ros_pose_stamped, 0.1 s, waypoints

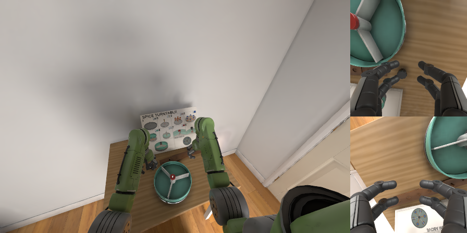R 500 -242 118, 0 0 -100, 17 99 0, 42, tips 19 -29 130, 18 29 131, -18 29 131, -18 -29 131. L 495 67 103, -1 1 -100, -21 98 1, 39, tips 18 27 147, 18 -28 147, -18 -28 146, -18 28 146. Base. Camera 118 -19 751, 77 -16 -61, -20 -98 0
right_pose: {position: {x: 0.4999, y: -0.2417, z: 0.1176}, orientation: {x: -0.084, y: -0.996, z: -0.002, w: 0.001}}
right_gripper: {position: 0.0422}
right_thumb: {thumb_x: 0.0185, thumb_y: -0.0294, thumb_z: 0.1304}
right_index: {index_x: 0.0184, index_y: 0.0288, index_z: 0.1305}
right_middle: {middle_x: -0.0184, middle_y: 0.0291, middle_z: 0.1307}
right_ring: {ring_x: -0.0184, ring_y: -0.0287, ring_z: 0.1306}
left_pose: {position: {x: 0.4953, y: 0.0673, z: 0.1026}, orientation: {x: 0.104, y: -0.995, z: -0.003, w: 0.007}}
left_gripper: {position: 0.0390}
left_thumb: {thumb_x: 0.0184, thumb_y: 0.0274, thumb_z: 0.1468}
left_index: {index_x: 0.0184, index_y: -0.0276, index_z: 0.1468}
left_middle: {middle_x: -0.0184, middle_y: -0.0277, middle_z: 0.1464}
left_ring: {ring_x: -0.0184, ring_y: 0.0277, ring_z: 0.1465}
base: {forward: 0.0000, left: 0.0000, turn_left: 0.000}

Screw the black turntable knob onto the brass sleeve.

right_pose: {position: {x: 0.4996, y: -0.2409, z: 0.1181}, orientation: {x: -0.084, y: -0.996, z: 0.004, w: 0.000}}
right_gripper: {position: 0.0424}
right_thumb: {thumb_x: 0.0185, thumb_y: -0.0293, thumb_z: 0.1304}
right_index: {index_x: 0.0184, index_y: 0.0286, index_z: 0.1308}
right_middle: {middle_x: -0.0184, middle_y: 0.0292, middle_z: 0.1306}
right_ring: {ring_x: -0.0184, ring_y: -0.0282, ring_z: 0.1305}
left_pose: {position: {x: 0.5383, y: 0.0589, z: 0.0815}, orientation: {x: 0.208, y: -0.978, z: -0.001, w: 0.001}}
left_gripper: {position: 0.0385}
left_thumb: {thumb_x: 0.0184, thumb_y: 0.0281, thumb_z: 0.1458}
left_index: {index_x: 0.0184, index_y: -0.0278, index_z: 0.1468}
left_middle: {middle_x: -0.0184, middle_y: -0.0273, middle_z: 0.1466}
left_ring: {ring_x: -0.0184, ring_y: 0.0274, ring_z: 0.1465}
base: {forward: 0.0001, left: -0.0001, turn_left: 0.000}
